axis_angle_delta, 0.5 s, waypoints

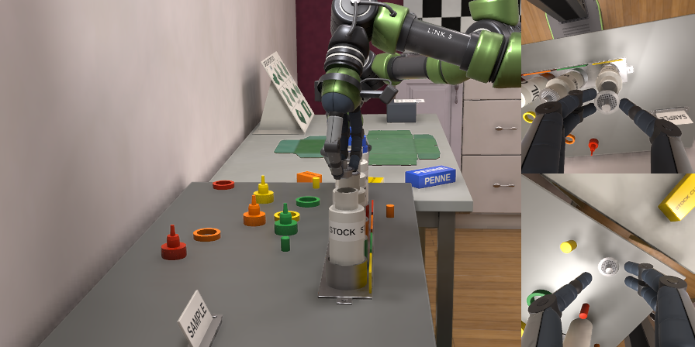R 346 -364 52, -1 -1 -100, -81 -58 1, 45, tips 0 -32 146, 12 31 147, -12 31 147. L 327 254 201, 0 -2 -100, 24 97 -2, 30, tips 0 24 145, 12 -24 147, -12 -23 146. Base. Camera 273 1463 483, 15 -96 -23, -99 -14 -3

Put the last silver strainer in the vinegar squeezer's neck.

right position: 0.0 0.0 -1.8; rotation: -0.04 0.01 1.00 0.7; gripper: 4.4; thumb: 0.0 0.1 0.0; index: 0.0 -0.1 0.0; middle: 0.0 -0.1 0.0
left position: -0.4 0.1 -0.8; rotation: -0.16 0.99 -0.01 2.6; gripper: 1.5; thumb: 0.0 -0.3 -0.1; index: 0.0 0.3 -0.1; middle: 0.0 0.3 -0.1
base: 0.0 0.0 0.0
